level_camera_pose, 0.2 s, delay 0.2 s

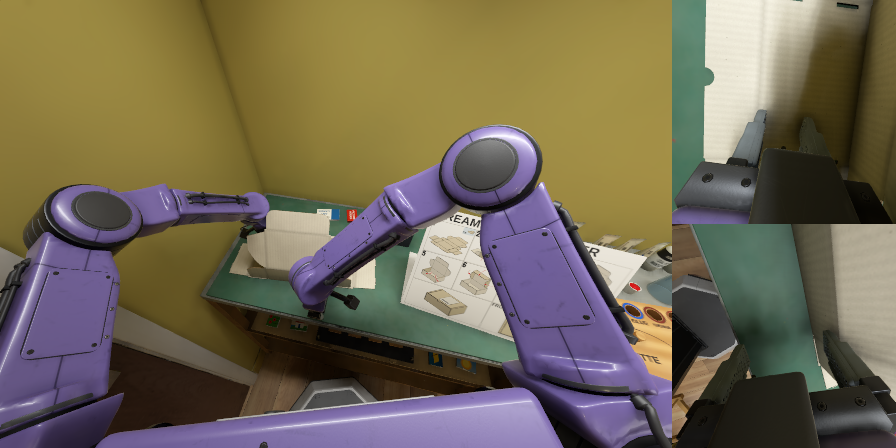R -38 613 251, 5 97 24, 20 -24 95, 93. L -154 639 415, 37 93 -8, -21 0 -98, 43. Base. Head -5 50. Camera 1517, 0 76 65, 100 0 0
R490653313505597524520476595093 L461660354537593492479500402043 B500500500 E500500

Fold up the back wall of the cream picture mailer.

R498651296501600504521495598094 L461662354537593492479500402044
